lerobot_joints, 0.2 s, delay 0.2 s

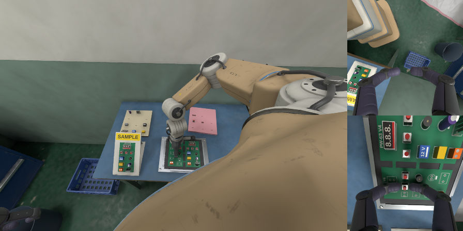R joints 71 31 -115 108 -61 -26 26, 266 -229 13, -1 0 -100, -74 67 0, 16, tips 0 -17 129, 0 15 130. L joints 109 43 -118 124 -70 3 60, 320 288 200, 0 0 -100, 31 95 0, 19, tips 0 18 130, 0 -17 130. Torso joints 598. Base. Head -40 53. Camera 74 -47 660, 46 -39 -80, -64 -77 0
{"right_j1.pos": 70.7, "right_j2.pos": 30.7, "right_j3.pos": -115.2, "right_j4.pos": 108.0, "right_j5.pos": -61.0, "right_j6.pos": -26.3, "right_j7.pos": 26.3, "right_grip.pos": 12, "right_thumb_x.pos": 0.0, "right_thumb_y.pos": -17.0, "right_thumb_z.pos": 128.9, "right_index_x.pos": 0.0, "right_index_y.pos": 15.2, "right_index_z.pos": 130.0, "left_j1.pos": 109.3, "left_j2.pos": 43.4, "left_j3.pos": -118.4, "left_j4.pos": 124.1, "left_j5.pos": -70.0, "left_j6.pos": 3.0, "left_j7.pos": 60.0, "left_grip.pos": 15, "left_thumb_x.pos": 0.0, "left_thumb_y.pos": 18.3, "left_thumb_z.pos": 129.6, "left_index_x.pos": 0.0, "left_index_y.pos": -17.3, "left_index_z.pos": 130.3, "t1.pos": 598.2, "forward.pos": 0.0, "left.pos": 0.0, "turn_left.pos": 0.0, "pan.pos": -39.9, "tilt.pos": 52.6}

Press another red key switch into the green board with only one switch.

{"right_j1.pos": 72.3, "right_j2.pos": 31.2, "right_j3.pos": -114.5, "right_j4.pos": 110.4, "right_j5.pos": -62.9, "right_j6.pos": -25.8, "right_j7.pos": 28.4, "right_grip.pos": 14, "right_thumb_x.pos": 0.0, "right_thumb_y.pos": -17.6, "right_thumb_z.pos": 128.9, "right_index_x.pos": 0.0, "right_index_y.pos": 16.7, "right_index_z.pos": 130.3, "left_j1.pos": 109.3, "left_j2.pos": 43.4, "left_j3.pos": -118.4, "left_j4.pos": 124.1, "left_j5.pos": -70.0, "left_j6.pos": 3.0, "left_j7.pos": 60.0, "left_grip.pos": 15, "left_thumb_x.pos": 0.0, "left_thumb_y.pos": 18.3, "left_thumb_z.pos": 129.6, "left_index_x.pos": 0.0, "left_index_y.pos": -17.0, "left_index_z.pos": 130.2, "t1.pos": 598.2, "forward.pos": 0.0, "left.pos": -0.1, "turn_left.pos": 0.0, "pan.pos": -39.8, "tilt.pos": 52.6}
